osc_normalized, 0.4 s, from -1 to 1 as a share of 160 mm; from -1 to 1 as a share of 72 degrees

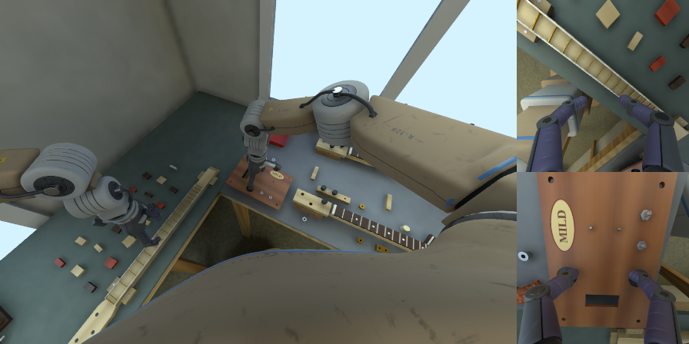R 432 -102 36, 0 0 -100, -75 66 0, 70, tips 0 -43 146, 0 44 147. L 296 252 102, 0 0 -100, 100 0 0, 47, tips 0 32 146, 0 -32 146. Base. Head -14 57. Camera 84 -16 645, 52 -13 -84, -25 -97 0

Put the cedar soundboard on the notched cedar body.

[-0.003, -0.004, 0.310, 0.000, 0.000, 0.000, 0.12, 0.000, 0.000, 0.000, 0.000, 0.000, 0.000, 0.000, 0.000, 0.000, 0.000, 0.000, 0.000, 0.25, 0.000, 0.000, 0.000, 0.000, 0.000, 0.000, 0.000, 0.000, 0.000, 0.000, 0.000]
